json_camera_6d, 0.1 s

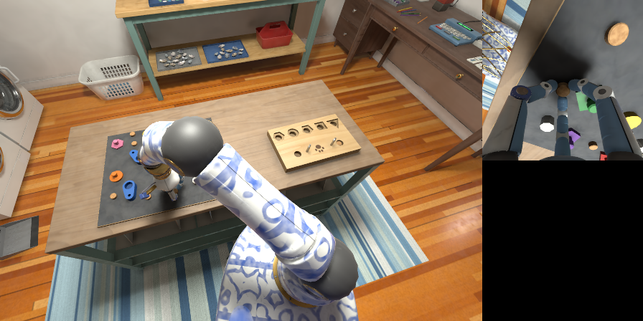R -263 120 808, -1 54 84, -36 -79 50, 23, tips 0 -18 147, 17 10 147, -18 10 147. Base. Camera 774, 0 -53 -85
{"arm": {"position": [-0.263, 0.120, 0.808], "rotation": [-0.933, 0.298, -0.203, -0.360, -0.788, 0.499], "gripper": 0.023, "thumb": [0.000, -0.018, 0.147], "index": [0.017, 0.010, 0.147], "middle": [-0.018, 0.010, 0.147]}, "base": [0.000, 0.000, 0.000]}

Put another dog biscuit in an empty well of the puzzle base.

{"arm": {"position": [-0.263, 0.120, 0.808], "rotation": [-0.933, 0.298, -0.203, -0.360, -0.788, 0.499], "gripper": 0.006, "thumb": [0.000, -0.014, 0.147], "index": [0.012, 0.006, 0.147], "middle": [-0.014, 0.008, 0.147]}, "base": [0.000, 0.000, 0.000]}
